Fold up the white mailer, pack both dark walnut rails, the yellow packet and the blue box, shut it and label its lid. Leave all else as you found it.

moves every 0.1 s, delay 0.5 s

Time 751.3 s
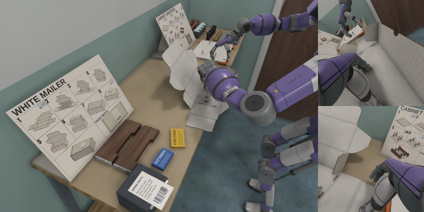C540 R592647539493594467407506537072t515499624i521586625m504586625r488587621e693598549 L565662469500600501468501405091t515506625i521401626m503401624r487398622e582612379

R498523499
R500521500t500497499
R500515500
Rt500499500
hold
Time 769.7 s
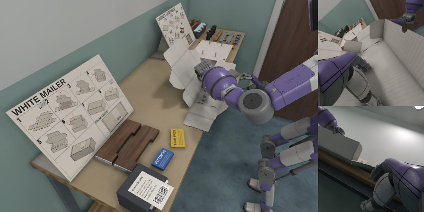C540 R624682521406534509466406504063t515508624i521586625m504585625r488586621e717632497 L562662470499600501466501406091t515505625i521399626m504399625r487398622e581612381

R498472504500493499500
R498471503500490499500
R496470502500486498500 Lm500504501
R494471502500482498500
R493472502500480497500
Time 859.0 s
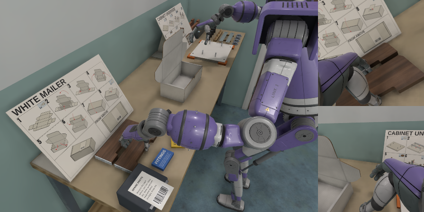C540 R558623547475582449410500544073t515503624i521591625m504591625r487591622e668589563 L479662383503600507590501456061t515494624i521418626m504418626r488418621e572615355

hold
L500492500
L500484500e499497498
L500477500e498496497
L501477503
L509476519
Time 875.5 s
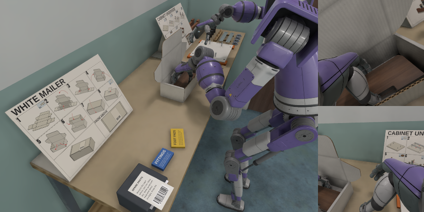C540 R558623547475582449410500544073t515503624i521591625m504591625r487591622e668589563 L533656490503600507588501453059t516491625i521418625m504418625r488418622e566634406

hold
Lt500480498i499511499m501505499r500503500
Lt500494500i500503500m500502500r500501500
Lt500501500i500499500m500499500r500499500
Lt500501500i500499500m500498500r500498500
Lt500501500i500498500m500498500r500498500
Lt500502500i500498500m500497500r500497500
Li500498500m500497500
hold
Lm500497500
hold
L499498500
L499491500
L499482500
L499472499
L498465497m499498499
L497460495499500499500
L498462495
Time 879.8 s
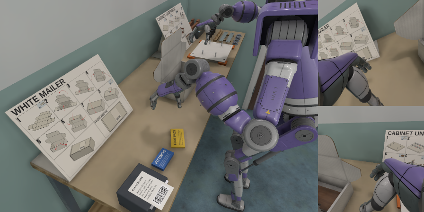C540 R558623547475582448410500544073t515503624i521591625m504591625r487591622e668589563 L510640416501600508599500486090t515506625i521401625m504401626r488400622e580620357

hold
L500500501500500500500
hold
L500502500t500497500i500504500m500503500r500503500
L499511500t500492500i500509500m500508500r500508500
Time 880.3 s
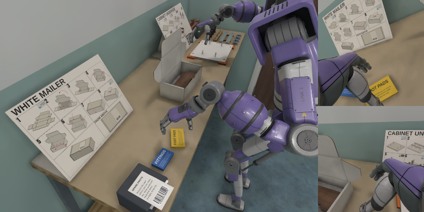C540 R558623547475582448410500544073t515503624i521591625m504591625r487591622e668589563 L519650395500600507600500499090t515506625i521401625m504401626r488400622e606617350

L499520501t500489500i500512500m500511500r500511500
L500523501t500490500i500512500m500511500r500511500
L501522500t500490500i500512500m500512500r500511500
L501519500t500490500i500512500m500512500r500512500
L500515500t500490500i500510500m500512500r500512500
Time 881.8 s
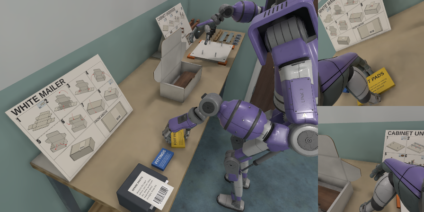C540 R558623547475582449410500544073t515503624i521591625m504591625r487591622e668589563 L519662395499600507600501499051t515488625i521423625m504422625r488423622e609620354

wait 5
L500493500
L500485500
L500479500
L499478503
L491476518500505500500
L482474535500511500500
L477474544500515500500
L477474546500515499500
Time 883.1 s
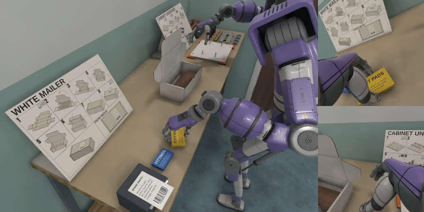C540 R558623547475582449410500544073t515503624i521591625m504591625r487591622e668589563 L519658394500600507600500499049t515488624i521423625m504423625r487423621e609619353

L477474546500515499500
L479475546501514500500t499482498m500505500
L490481548501511501500
L503488550501508501500
L513494553501506501500
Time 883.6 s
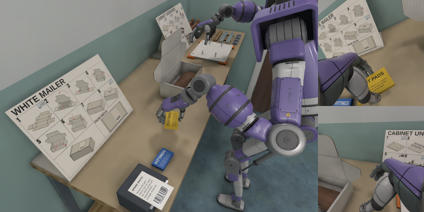C540 R558623547475582449410500544073t515503624i521591625m504591625r487591622e668589563 L512646408501600507599500484049t515488624i521424625m504423625r487423621e593619352

L519497554501505501500
L522499554502505502500
L522499553502504502500
L522499554501504501500
L521498553501504501500
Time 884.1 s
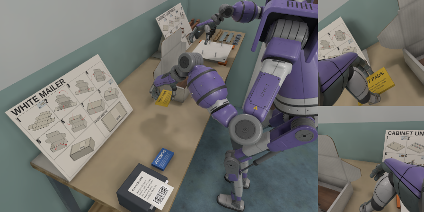C540 R558623547475582449410500544073t515503624i521591625m504591625r487591622e667589563 L507636433502600506594500465050t514488624i521424625m504423626r487423621e567619362

L521499553501505501500
L521500552501504501500t502482498
L522500550500503500500
L521502546
L521503543500501499500
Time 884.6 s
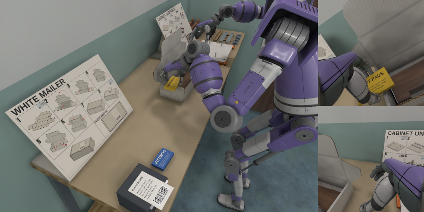C540 R558623547475582449410500544073t515503624i521591625m504591625r487591622e667589563 L518635461500600508591503458050t514488624i521424625m504423626r487423621e560627383

L520504540499501498500e497496535
L521504539499501497500e489489531
L519506537499500498500e486487526
L513517524e495494512
L504527509500500499500
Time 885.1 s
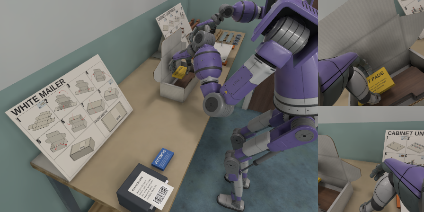C540 R558623547475582449410500544073t515503624i521591625m504591625r487591622e667589563 L529636486500600508589504454050t515488624i521424625m504423626r487423621e559631407

L500530500
L500525499
L500520499
L500516499
L500510500
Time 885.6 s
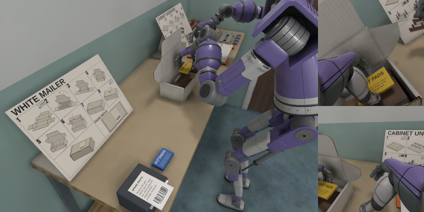C540 R558623547475582449410500544073t515503624i521591625m504591625r487591622e668589563 L538641503503600506588500453050t515488624i521424625m504423626r487423621e556627421

hold
hold
Lt500486498i499508499m500504499r500501500
Lt500495500i500503500m500501500
Lt500501500i500499500m500499500r500499500
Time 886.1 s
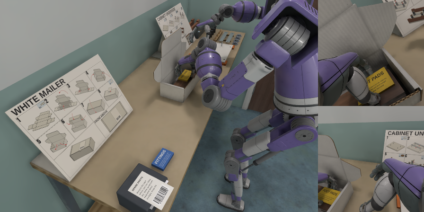C540 R558623547475582449410500544073t515503624i521591625m504591625r487591622e668589563 L538652502503600506588500453050t515488624i521424625m504423626r487423621e559630417

Lt500501500i500499500m500498500r500498500
Lt500501500i500498500m500498500r500497500
Lt500502500i500498500m500497500r500497500
Li500498500m500497500
Lt500503500m500497500
Lm500497500
hold
Lt501503500m500497500
hold
L499499500
L499492500
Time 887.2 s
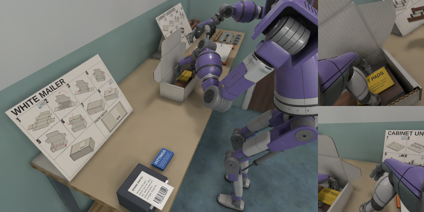C540 R558623547475582449410500544073t515503624i521591625m504591625r487591622e668589563 L538652502504600506588500453056t515491624i521420625m504420626r487419621e560630416

L499484500
L499477499t500497500
L499474497e490493506
L498470495e484489506
L497469494t499498500i500498500m500499500r500498500e478484504
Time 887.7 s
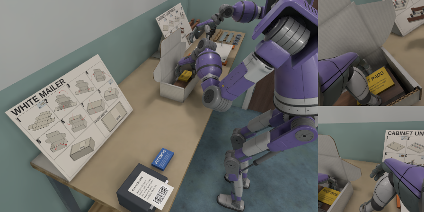C540 R558623547475582449410500544073t515503624i521591625m504591625r487591622e668589563 L538652502504600506588500453059t516494624i521420625m504419626r487419621e560630416

L497478496t499498500m501500500e482486502
hold
Lm500501500
Lt500499500
L499500496t500502500i500496500m500497500r500497500
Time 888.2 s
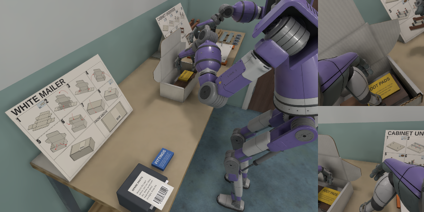C540 R558623547475582449410500544073t515503624i521591625m504591625r487591622e668589563 L537639501503600507588500453058t516491624i521420625m504417626r487419621e555627419

L492499479499500501500t500508500i500491500m500491500r500491500
L484498460498500501500t500513500i500486500m500486500r500487500
L480498449498500501500r500489500
L480498447498500501500
L480498447497500501500e496491447
L479498447497500501500e497487446
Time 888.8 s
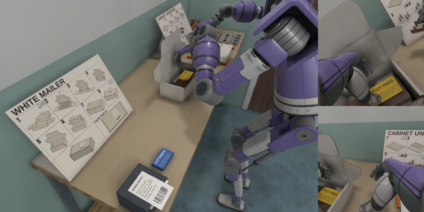C540 R558623547475582449410500544073t515503624i521591625m504591625r487591622e668589563 L536636500503600506588500453057t515490624i521418625m504418626r487417621e551624419

L479498448498500501500e501485446
L480499447e507482444
L480501447
L480503446501500499500
L481504447502500498500
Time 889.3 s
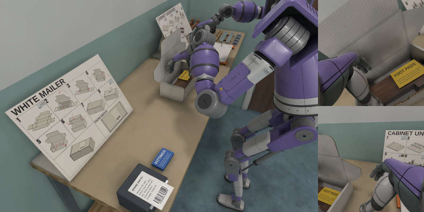C540 R558623547475582448410500544073t515503624i521591625m504591625r487591622e668589563 L527635476501600503588500453084t515503624i521404625m504404626r487403621e549622396

L481504447503500498500
L480504446503500499500
L481504448502500499500e519442454
L487505455e514441465
L493506464501500500500e515457476
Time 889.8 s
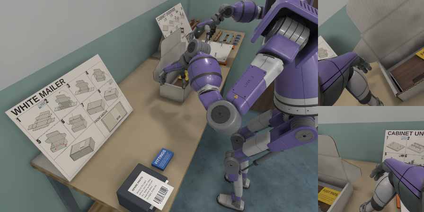C540 R558623547475582448410500544073t515503624i521591625m504591625r487591622e668589563 L518634451500600501588500453084t515503624i521404625m504403626r487403621e553612366

L497507469e523491486
L498510463e535516490
L497512452500500500500e543522491
L497513445e543518493
L497513443499500500500
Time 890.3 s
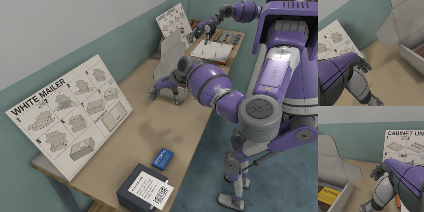C540 R558623547475582448410500544073t515503624i521591625m504591625r487591622e668589563 L508636424503600506588500452084t515503624i521404625m504403626r487403621e564586341

L496513444
L496514445
L496513445499501500500
L497513446
L498509460
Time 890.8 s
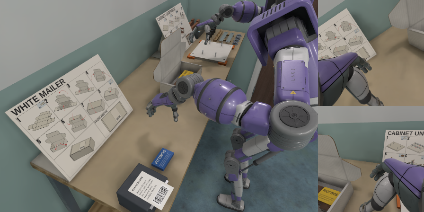C540 R558623547475582448410500544073t515503624i521591625m504591625r487591622e668589563 L506642402503600507588501452084t515503624i521404625m504403626r487403621e581589336

L499505479
hold
hold
hold
hold
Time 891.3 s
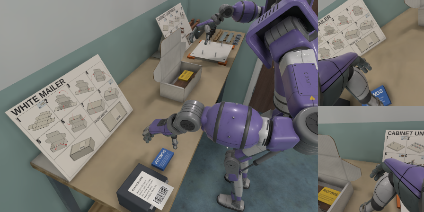C540 R558623547475582448410500544073t515503624i521591625m504591625r487591622e668589563 L504648376503600507587501451084t515503624i521404625m504403626r487403621e593592335

L500510500t500497500i500504500m500503500r500504500
L500520500t500491500i500510500m500508500r500510500
L500525500t500488500i500513500m500511500r500513500
L500522500t500489500i500512500m500512500r500513500
L500519500t500489500i500512500m500512500r500513500
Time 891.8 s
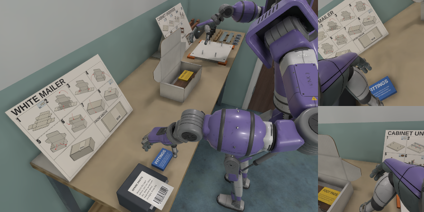C540 R558623547475582449410500544073t515503624i521591625m504591625r487591622e668589563 L504649368503600506587500451084t515503624i521404625m504403626r487403621e594592335

L500515500t500490500i500512500m500512500r500512500
L500509500t500490500i500507500m500512500r500505500
Lt500503500i499500500m500506500r500499500
Lt500498500i500502500m500500499r501500500
Lt500491499i500505499m500501499r500501500
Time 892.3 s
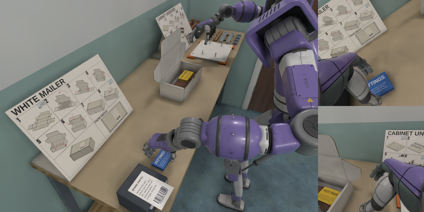C540 R558623547475582449410500544073t515503624i521591625m504591625r487591622e668589563 L504658368503600506587500451061t515492624i521416625m504414626r487416621e593595336

Lt501483498i500509499m500503499
Lt501482497i500510498m500505499r500502500
Lt501481497i500511498m500507499
Lt501482497i499512498r500503500
hold
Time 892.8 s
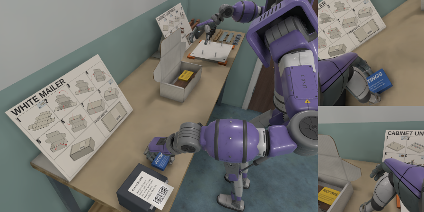C540 R558623547475582449410500544073t515503624i521591625m504591625r487591622e668589563 L504662368503600506587500451048t515488625i521425625m504425625r488424621e592596336

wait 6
L500492500
L500484500
L500478500
L500478504t500482497r501503499
L498479521e495490496
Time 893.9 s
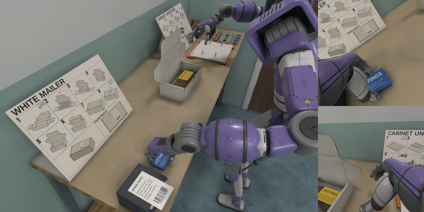C540 R558623547475582449410500544073t515503624i521591625m504591625r487591622e668589563 L504662368503600506587500451045t515485624i520425625m504425625r487425622e593596336

L496481540
L496481551500499500500
L496481552
L497481553
L496482552
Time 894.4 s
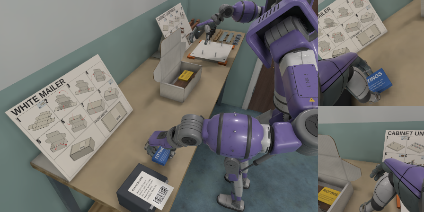C540 R558623547475582449410500544073t515503624i521591625m504591625r487591622e668589563 L504654368503600506587500451045t515485624i520426625m504426625r487426622e594594335

L496481553
L497482552501499500500
L500487542
L502491532e474484508
L504494527e487516511
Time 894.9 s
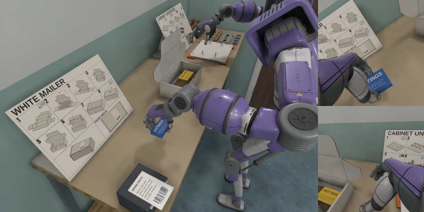C540 R558623547475582449410500544073t515503624i521591625m504591625r487591622e668589563 L502644395503600506588500452045t515486624i520426625m504426625r488426621e583590335

L506495532e492541516
L512497542501500501500
L516498551501500502500t499482497i500511498r500502500
L518498553501500502500
L518498554502500502500
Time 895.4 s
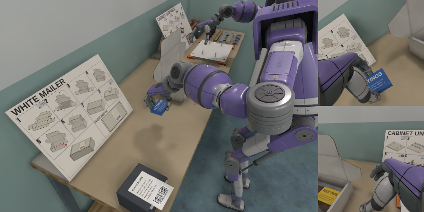C540 R558623547475582449410500544073t515503624i521591625m504591625r487591622e667589563 L502637416503600506588500453045t515486624i520426625m504426625r488426621e564578339

L518498552501500502500
L519499551
L519500547
L519503542500500499500
L520504540500500498500
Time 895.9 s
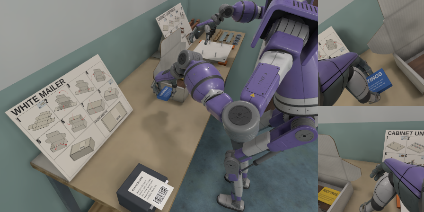C540 R558623547475582449410500544073t515503624i521591625m504591625r487591622e667589563 L509636439501600507588503453045t515486624i521426625m504426625r488426622e558602353

L520504539499500498500
L520504539499500498500
L517509533499500498500
L510520519
L503528506
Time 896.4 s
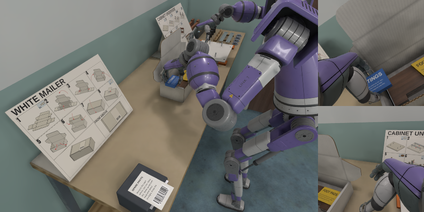C540 R558623547475582449410500544073t515503624i521591625m504591625r487591622e667589563 L518636463500600508588504454045t514486624i521426625m504426625r488426622e551618377

L500527499
L500522499
L500519499
L500514500
L500508500
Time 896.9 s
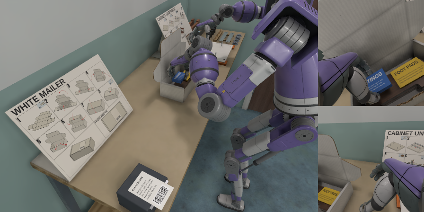C540 R558623547475582449410500544073t515503624i521591625m504591625r487591622e668589563 L526642478503600506589500454045t514486624i521426625m504426625r488426622e552624395

L500502500
hold
hold
Lt500489499i500506499m500503500r500502500
Lt500498500i500501500m500501500r500501500
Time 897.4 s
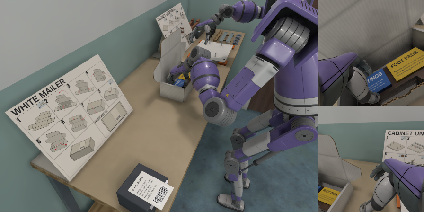C540 R558623547475582449410500544073t515503624i521591625m504591625r487591622e668589563 L526652478503600506589500454045t514486624i521426625m504426625r488426622e556627392

Lt500501500i500499500m500499500r500499500
Lt500501500i500498500m500498500r500498500
Lt500501500i500498500m500497500r500497500
Lt500502500i500497500m500497500r500497500
Li500498500m500497500
hold
Lt500499500m500497501
Lt500498500
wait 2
L500498500
L500491500
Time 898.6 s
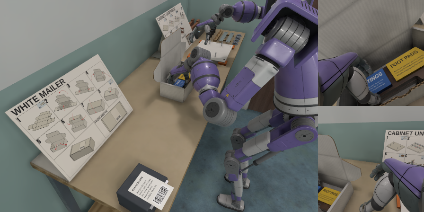C540 R558623547475582449410500544073t515503624i521591625m504591625r487591622e668589563 L526652478503600506589500453052t515490625i521422625m504423625r488422622e556627392

L499483500
L499476499m500501500
L498472497t500499500i500498500m500499500r500498500
L497469495
L497471494t500498500r500498500
L498484496
hold
L500500500
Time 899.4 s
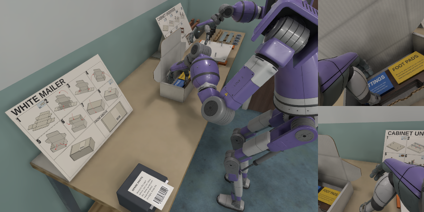C540 R558623547475582449410500544073t515503624i521591625m504591625r487591622e668589563 L526646478503600507589501454052t515488625i521422625m504421626r488422622e554626393

hold
R497493500501499499500 L501500500502500499500t500504500i500496500m500496500r500496500
R491475499504497497500e482498507 L502499500508500496500t500510500i500490500m500491500r500490500
R485457498508496495500e467501510 L504497499513500494500t500513500i500487500m500488500r500487500
R481449497509495494500 L505497498516500493500
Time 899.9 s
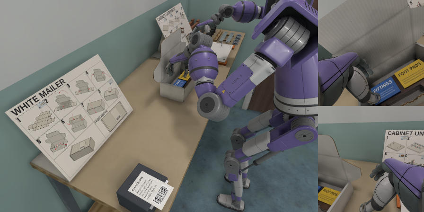C540 R558623547475582449410500544073t515503624i521591625m504591625r487591622e668589563 L525636476503600507589500453052t515487625i521420625m504420626r488420622e550623395

R481451496509495493500 L505497499516500493500
R478452496508495493500 L505497499517500493500
R473456493507497494500 L505497500518500493500
R463468488504500494500 L505499502518500494500
R453480482502504494500 L505500505518500495500
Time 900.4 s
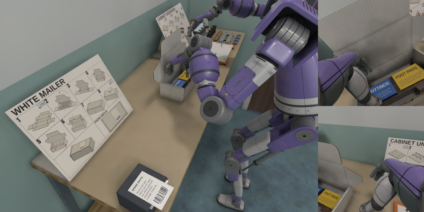C540 R554611547481587454408501540073t515503624i521591625m504591625r487591622e661589566 L526635476509598519589501454072t515497625i521409626m504410626r488409622e553625391

R447488480500506494500 L504502508519499497500
R447490479500506495500 L503503510519498498500
R450492478500506495500 L504504511520498498500
R453494476500505496500 L504503512520498498500
R460501472501503497500 L504504512519498498500
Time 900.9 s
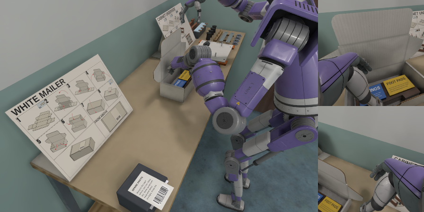C540 R540591543494592462407509536073t515503624i521591625m504591625r487591622e630588568 L530633478520586547589505454078t515500625i521407626m504407626r488406622e562627381

R465507467502501498500 L504504512518498499500
R469512464503500498500 L504504512514498505500
R470512464503500498500 L505502514508498512500
R470512464502499497500 L505502516503498517500
R472511467502499498500 L505503516501498518500
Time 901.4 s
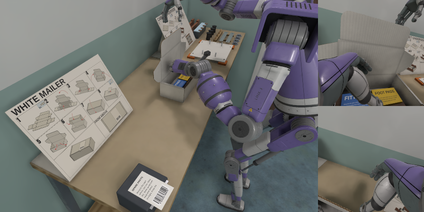C540 R515587531500593462412518545073t515503624i521591625m504591625r487591622e598582558 L531633484521565573590516460078t515500625i521407626m504407626r488406622e576632377

R484512476502500499500 L505503516501497518500
R498512488 L505503514501497518500
R507512496 L505506510501498513500
R508512497 L504510504501499508500
R505509497 L502513499501500504500
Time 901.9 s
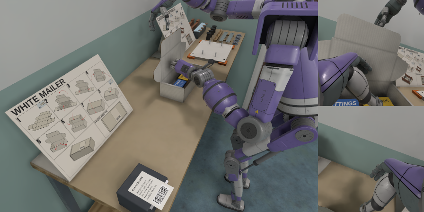C540 R501592515505594466413521545073t515503624i521591625m504591625r487591622e582579544 L533634491511554584588534466078t515500625i521407626m504407626r488406622e586636380

L502513498501500503500
L502508499501500502500
hold
hold
hold
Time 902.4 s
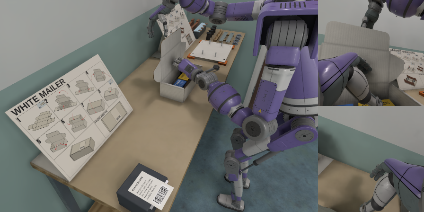C540 R499599508506595468413521546073t515503624i521591625m504591625r487591622e579582540 L535638497494553585577557470078t515500625i521407626m504407626r488406622e594639386

L500498500501500503500t500503500i500497500m500496500r500497500
R501499499 L500496499502500505500t500508500i500491500m500491500r500491500
R502499498 L500495499502500506500t500513498i500487498m500486499r500486499
R503499498 L500495499502500507500t500514495i500486495m500485496r500485497
R507499497e503499504 L500495501502500506500t500510496i500492496m500490497
R511499495 L499496501502500504500i500491496
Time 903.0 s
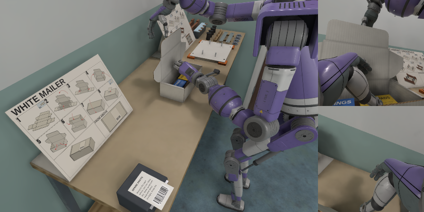C540 R499599508506594468413521546073t515503624i521591625m504591625r487591622e580583540 L535641496493552585575559471078t515500625i521407626m504407626r488406622e595638385

R513499494 L499497501502500504500t501504498
R513500493 L500498501502500504500t502503499
R512499493 L500497502502500504500t501503499r500497499
R513500493 L499497502501500503500t500503499
R516501491501500501500 L499497502501501502500r499495498
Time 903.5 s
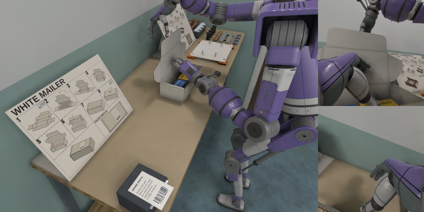C540 R500599507506594468413521546073t515503624i521591625m504591625r487591622e580583541 L535638496488548587569567472096t515513622i521394624m504391624r488391620e595638384

R519503489502500503500t501497500 Lt501501499r499493497
R521505489502500504500 Lr499491497
R522507489502499504500t501495500 L499499501500500500500r498489496
R520511489503499506500t500494500 Lr498487496
R517517490505500509500t500492499 Lt501504499r497486495
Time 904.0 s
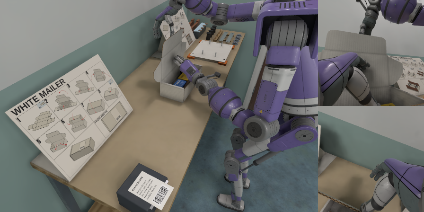C540 R507598504505595468413520546071t515505624i521591625m504591625r487591622e583585543 L535637497484544588564572475096t515518620i521391623m504389623r488392620e595638384

R510521494506500510500t499491499 Lt501505498m500497499r497484495
R503521498506500510500t499492499 Lr497483494
R499515500504500507500t499494500 L498499501t502504498r497482494
R499509500 Lt502504498r497482493
Rt498497500 Lm500501500r497482493
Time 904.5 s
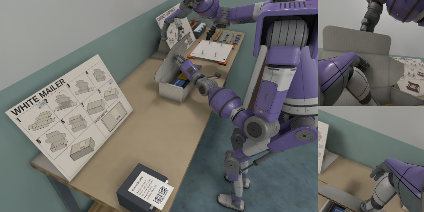C540 R517600499498596472412512546068t516508625i521591625m504591625r487591622e588590546 L535636497484543589563573476096t515515621i521391623m504390623r489395620e595638385

Lr497482492
Lt501505499
Rt498497499 Lr497484492
hold
hold
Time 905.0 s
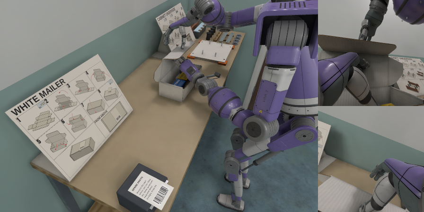C540 R519607498485597479412497547074t516501624i521591625m504591625r487591622e593596547 L535636497485544589564573475096t515517620i521391623m504388622r488392620e594638384

Rt498497500
L499499500t501497501i500506502m500502501r499497499
R499507501501500502500e504501503 L500502499499500497500t500491504i500512503m500508503r500508504
R499512501502500504500 L501505498498500494500t500487504i500513502m500511503r500513504
R498515501 L502508497496500492500i501509500m500510502r499514504
